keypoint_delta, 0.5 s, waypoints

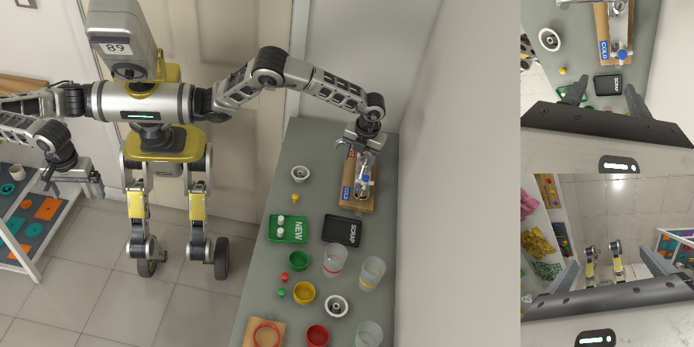R -458 931 743, 0 100 0, -100 0 3, 110. L 308 980 917, 0 100 0, 86 0 -51, 66. Camera 1190, 1 75 66, 100 -2 0

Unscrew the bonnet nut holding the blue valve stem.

R500500500500501500500501500 L544540524475499471529501528
